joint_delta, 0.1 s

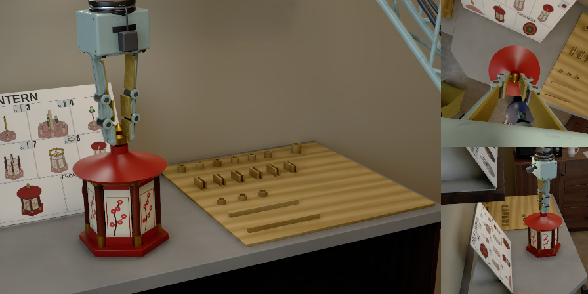R joints -30 35 78 0 67 16, 781 423 244, 0 0 -100, 24 -97 0, 28. Torso joints 13. Camera -580 852 675, 86 -41 -31, -44 -90 0

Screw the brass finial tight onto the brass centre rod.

R500501499500502715472
